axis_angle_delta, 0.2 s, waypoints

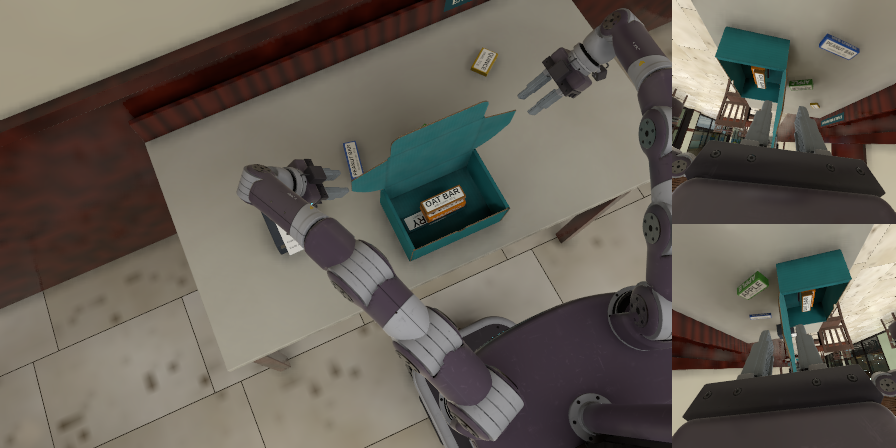R 571 -235 1019, 1 70 -72, -100 2 0, 33. L 582 238 1018, -1 -70 -71, 100 -2 0, 33. Base. Camera 148 374 2119, 30 -8 -95, -42 -91 -6

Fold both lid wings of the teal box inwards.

right position: 0.0 0.5 -0.5; rotation: -0.18 -0.66 0.73 0.4; gripper: 3.1
left position: 0.0 -0.5 -0.5; rotation: -0.23 -0.97 0.00 0.5; gripper: 3.2
base: 0.0 0.0 0.0
